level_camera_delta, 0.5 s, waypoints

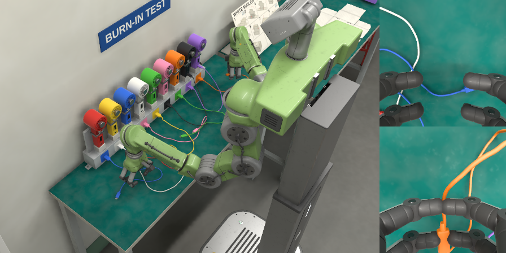R 263 1452 1717, -1 100 0, 7 0 -100, 0, tips 19 -5 130, 18 5 130, -18 12 129, -18 -10 128. L -169 1421 1046, 0 100 0, -61 0 -79, 38, tips 18 27 131, 18 -27 131, -18 -27 130, -18 27 130. Base. Camera 1531, 2 73 68, 100 -3 0

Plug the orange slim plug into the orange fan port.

R384480356501570516500t500521481i500469471m500470475r500530476 L500500500500500500501t501501500i500500500m500500500r500500500 B500500500
